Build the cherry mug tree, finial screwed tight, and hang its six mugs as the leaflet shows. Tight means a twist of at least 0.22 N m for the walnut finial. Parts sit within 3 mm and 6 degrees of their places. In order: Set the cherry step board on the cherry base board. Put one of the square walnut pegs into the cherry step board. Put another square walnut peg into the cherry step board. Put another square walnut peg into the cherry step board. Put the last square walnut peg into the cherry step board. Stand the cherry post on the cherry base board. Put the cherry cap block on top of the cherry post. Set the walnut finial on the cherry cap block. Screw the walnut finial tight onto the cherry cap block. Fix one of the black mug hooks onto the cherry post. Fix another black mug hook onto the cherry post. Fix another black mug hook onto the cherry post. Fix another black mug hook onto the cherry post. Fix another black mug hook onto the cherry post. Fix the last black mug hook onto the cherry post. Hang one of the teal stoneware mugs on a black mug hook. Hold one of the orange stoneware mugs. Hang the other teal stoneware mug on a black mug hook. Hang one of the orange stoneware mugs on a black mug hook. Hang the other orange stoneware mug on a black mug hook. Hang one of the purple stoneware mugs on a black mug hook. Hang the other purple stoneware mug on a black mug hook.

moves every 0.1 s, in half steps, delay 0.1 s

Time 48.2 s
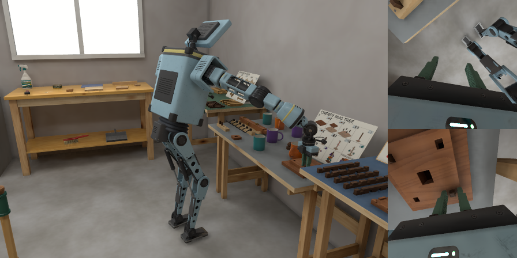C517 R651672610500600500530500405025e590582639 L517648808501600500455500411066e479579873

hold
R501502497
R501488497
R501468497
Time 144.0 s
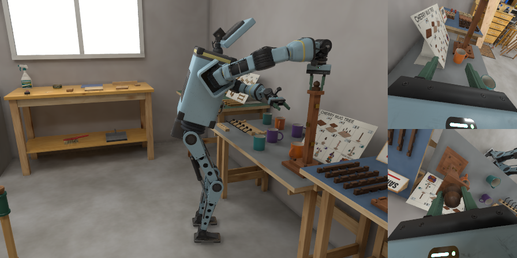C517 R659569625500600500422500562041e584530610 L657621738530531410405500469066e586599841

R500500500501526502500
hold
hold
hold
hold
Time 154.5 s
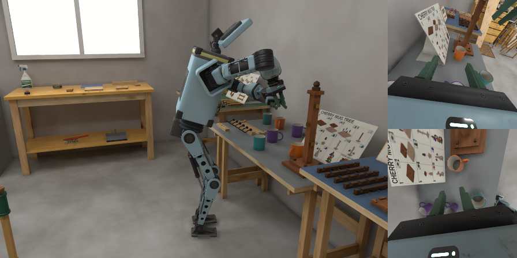C517 R634604687538591485417526450034e586532628 L653621748529531410405500469066e582599854

B491534500
B491535500
B491536499
B491535499
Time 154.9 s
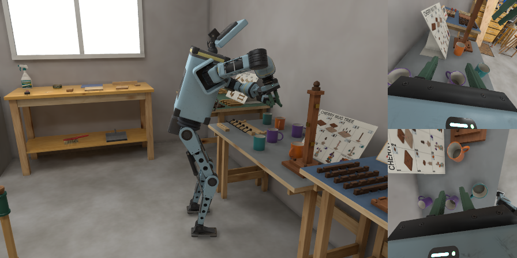C517 R630604703538591485417526450034e582532643 L649621763529531410405500469066e578599869

B491532500
B492529500
B493526499
B494523499
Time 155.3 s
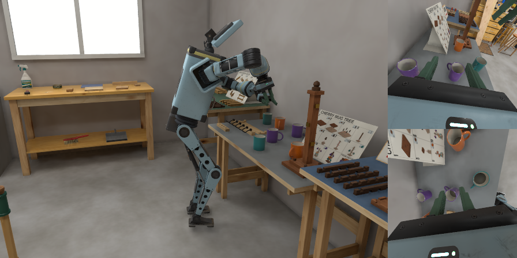C517 R625604716538591485417526450034e577532656 L644621777529531409405500469066e574599882

B496518500
B497512500
B498507500
hold
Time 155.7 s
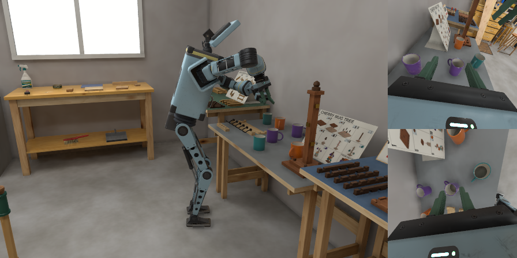C517 R623604723538591485417526450034e575532662 L642621784529531409405500470066e572599888

hold
hold
hold
hold
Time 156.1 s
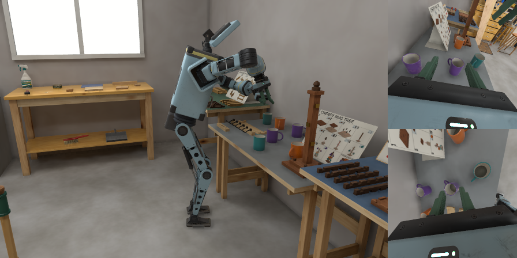C517 R623604723538591485417526450034e575532662 L642621784529531409405500470066e572599888

R492518517496488497500
R486538535493476494500
R478560557489464494500
R472574573485452492500e559532559
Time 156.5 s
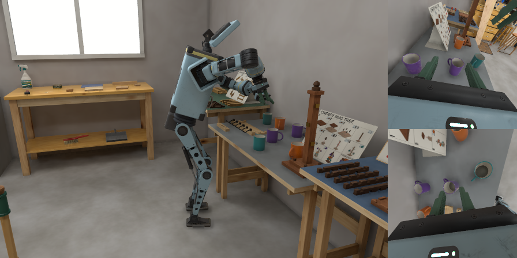C517 R621609729542590487425526439034e581534667 L642621784529531409405500470066e572599888

R469580581484446490500e563554563
R468580582486446489500e559572565
R467582580486448489500e553580570
R468580582484448490500
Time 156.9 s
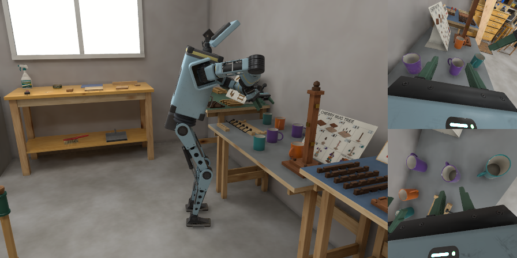C517 R614628746552585495457521412034e594548682 L642621784529531409405500470066e572599888

R468580582485448492500
R466584582485446492500e528580578
R465582581484446490500
R466582578487448491500
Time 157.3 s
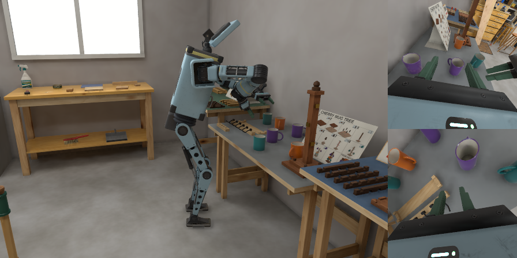C517 R607646765558581507497510401034e601565701 L642621784529531409405500470066e572599888

R473576575488454493500e500572562
R482570561489462494500e491580537
R504560540494476496500e486568513
R520548519
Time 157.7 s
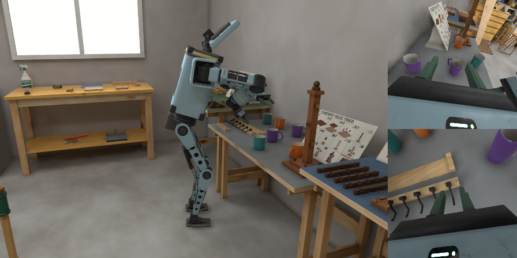C517 R602662780558579518529500404034e600580711 L642621784529531409405500470066e572599888

R519526507
R505508502500500500500
R500500500
hold
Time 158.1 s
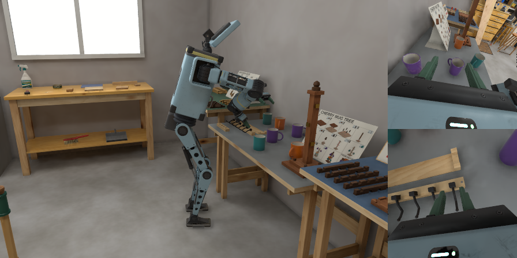C517 R605667782558579519531500405034e599582711 L642621784529531409405500470066e572599888

hold
hold
hold
R512516503499500498500e493520494
R525532506e487538491
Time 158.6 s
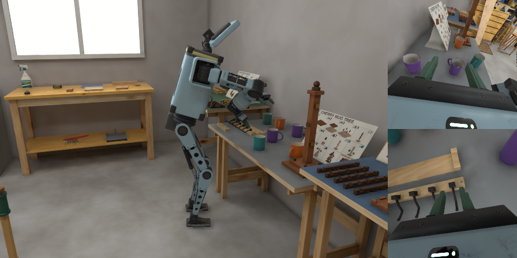C517 R606668782559579518531499405034e599584711 L642621784529531409405500470066e572599888

R524532504
R517520503
R508508503
hold
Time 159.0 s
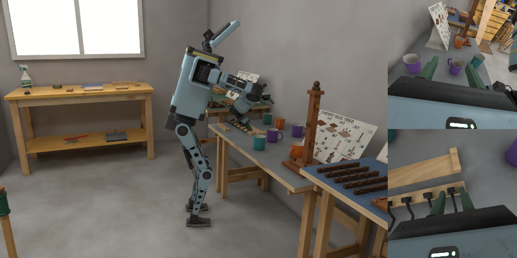C517 R610673783559579518530499405034e597588710 L642621784529531409405500470066e572599888

hold
R500500500502500499466
hold
hold
hold
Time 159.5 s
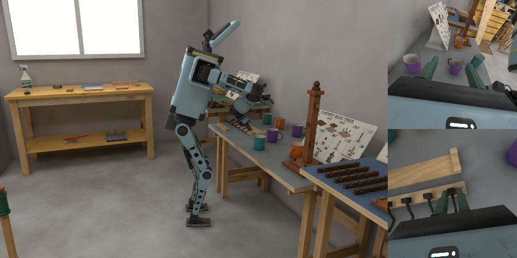C517 R610673783559578519531500405018e597588710 L642621784529531409405500470066e572599888

hold
hold
R500484500
R500466500
R500446500e511466495
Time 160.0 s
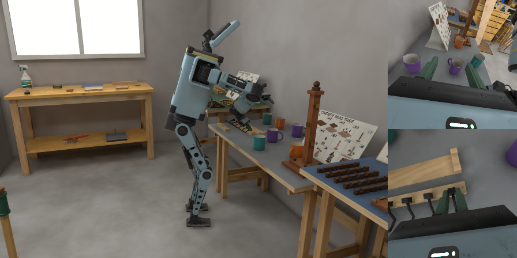C517 R610671783559578519531500405017e598586709 L642621784529531409405500470066e572599888

R500438496500502500500e512458492
R509454476500510500500
R518476449500522500500
R528482418500536500500e493488448
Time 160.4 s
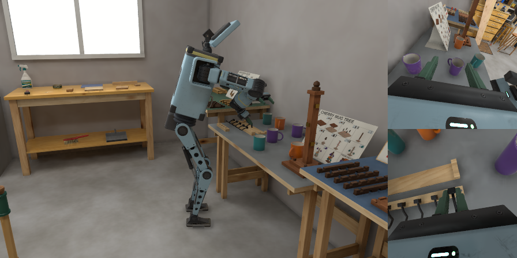C517 R611660779560579516525500403017e599580704 L642621784529531409405500470066e572599888

R535478395500544500500e489480434
R539474386500548500500e486478427
R538476385501550502500e481480427
R537474385500550500500e478480429
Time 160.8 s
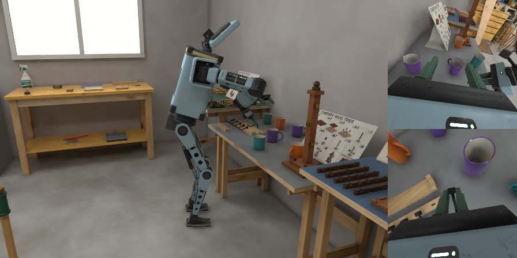C517 R618655756561579495492501400017e596576688 L642621784529531409405500470066e572599888

R537474385498548501500e475478432
R535476386499548503500e472478436
R534474384500550500500e470476441
R535474386500550500500e470476446
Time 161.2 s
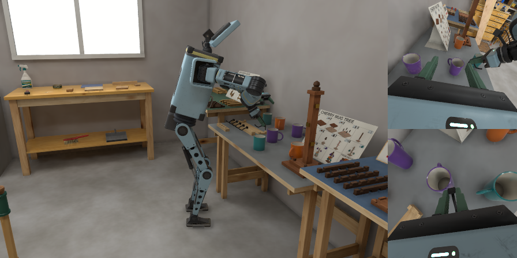C517 R626650730555580474456500410017e589571674 L642621784529531409405500470066e572599888

R535476386500550500500e470480450
R533476387500548500500e470482455
R533474387501548502500e470482461
R531474388501550502500e474484468
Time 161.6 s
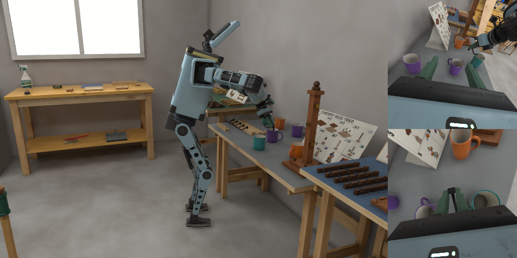C517 R633644705541580456426501433017e583567664 L642621784529531409405500470066e572599888

R531474388500548500500e477486475
R532474390498542501500e481488478
R535474391500536500500e482488480
R535476391500524500500e479488479
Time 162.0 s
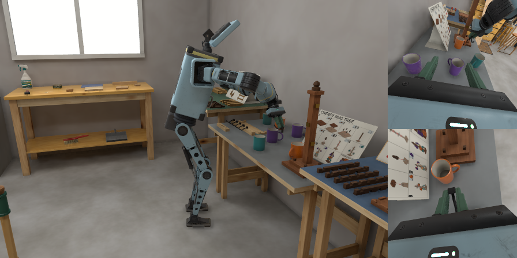C517 R640639680522580445407500462017e578564658 L642621784529531409405500470066e572599888

R536472393500510500500e476486478
R536474393e476490478
R538476394e481492483
R534478404e489494490
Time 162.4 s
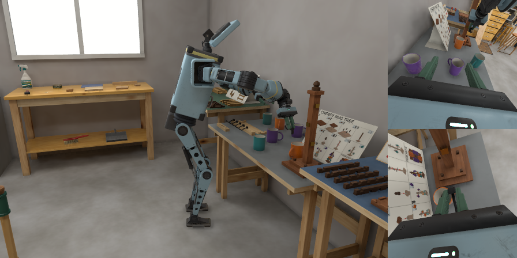C517 R648633656518581444405500470017e573561654 L642621784529531409405500470066e572599888

R530482417e496496495
R524490433
R517498452
R509498476
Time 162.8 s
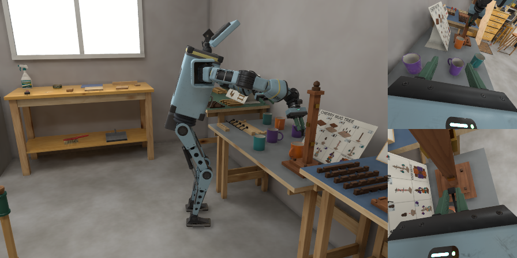C517 R654630639518581444405500470017e573561654 L642621784529531409405500470066e572599888

R501498493
hold
R500500500
hold
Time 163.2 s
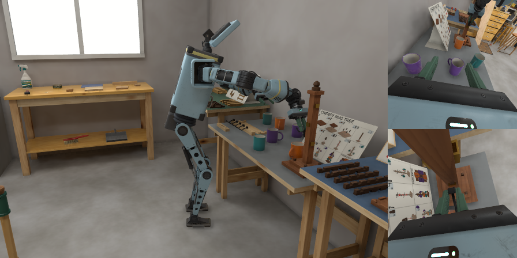C517 R655630637518580443405500470017e572561653 L642621784529531409405500470066e572599888

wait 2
R504498489
R508496479
R510496473
R508498474
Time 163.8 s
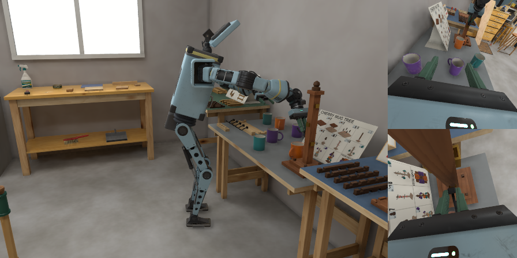C517 R656629634518581444405500470017e573562654 L642621784529531409405500470066e572599888

R504500485
hold
hold
hold
hold
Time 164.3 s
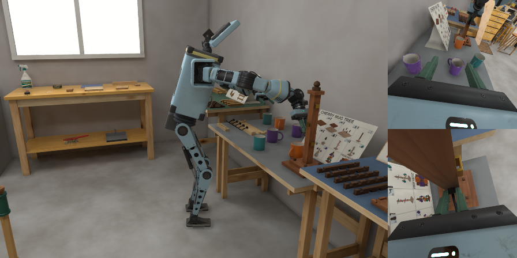C517 R657629631518581444405500470017e573562654 L642621784529531409405500470066e572599888

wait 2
R502508499
R500518500
R500524500
R500526500
R499528503
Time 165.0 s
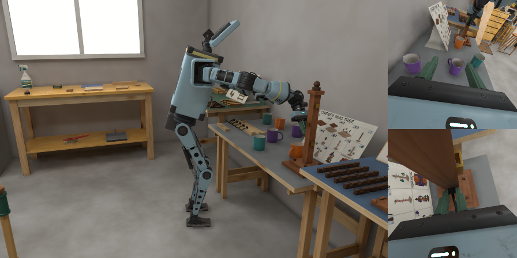C517 R657633631518581443405500470017e574564655 L642621784529531409405500470066e572599888

R499526503
R498516501
hold
hold
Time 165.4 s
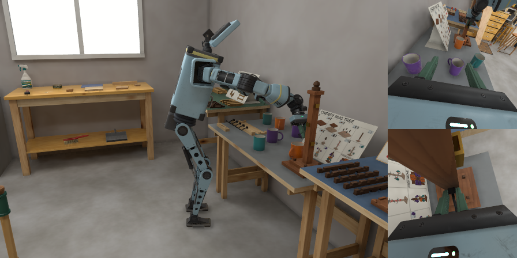C517 R657637632518580443405500470017e574566655 L642621784529531409405500470066e572599888

hold
R500502500500500500515
hold
hold
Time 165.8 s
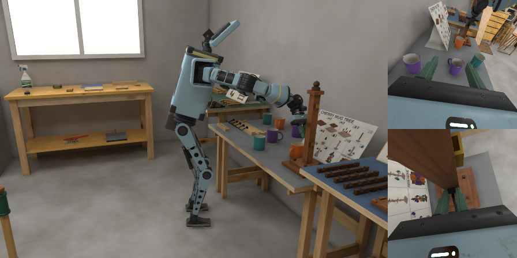C517 R657638632518580443405500469032e574566655 L642621784529531409405500470066e572599888

hold
hold
hold
R499490507
R495480513
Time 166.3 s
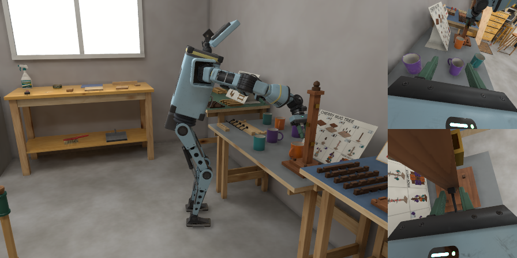C517 R656637632518580443405500469032e574565655 L642621784529531409405500470066e572599888

R492468521e494478492
R489464529500500500503
R487480542500494500500
R480502556500486500500
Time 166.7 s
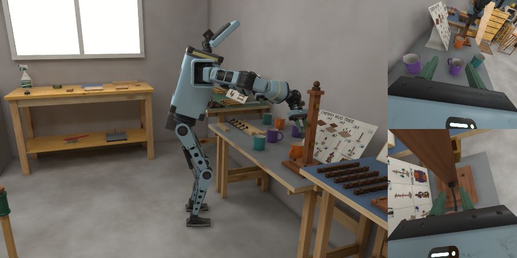C517 R654631639520580444405500468035e572562653 L642621784529531409405500470066e572599888

R471516580500476500500
R462522602500470500500e482498486
R458524613500468500500e487500491
R459522614500466500500e497504499
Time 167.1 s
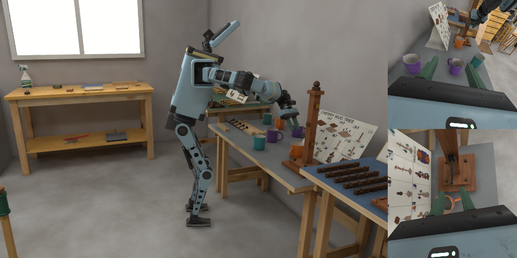C517 R647635660531580449414501448035e568562650 L642621784529531409405500470066e572599888

R459524614500466500500e504506505
R459526614501468502500e513510509
R457524615501468502500e520514515
R457524615500466500500e525516521
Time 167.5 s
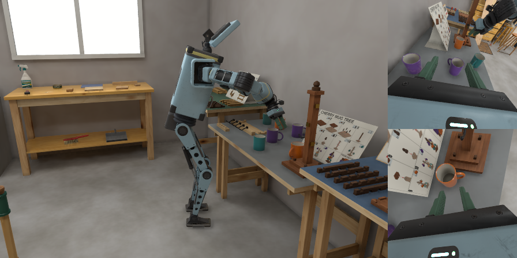C517 R637640685543580458430500428035e571564652 L642622784529531409405500470066e572599888

R459522614499466498500e531516528
R457524615500468500500e539516535
R457524615500468500500e542522542
R457524615500468500500e543526548
